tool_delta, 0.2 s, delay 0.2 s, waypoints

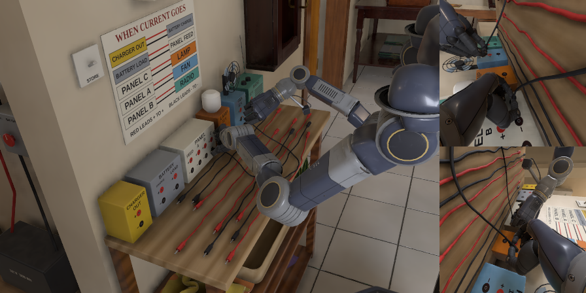R 43 679 1256, -67 63 38, -50 0 -87, 2, tips 18 35 106, 18 57 108, 6 46 62, -10 44 55, -22 42 51. L -73 725 1160, -70 63 33, -43 0 -91, 2, tips 19 -34 106, 19 -57 107, 6 -45 63, -10 -43 55, -22 -42 51. Base. Camera 757, -4 52 85, 100 7 0

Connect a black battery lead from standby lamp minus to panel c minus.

R500500500500500500499t501509495i502491494m500500500r500499501l501499501 L499500497499500500503t500503501i500497500m500499499r499500500l501500499 B500500500
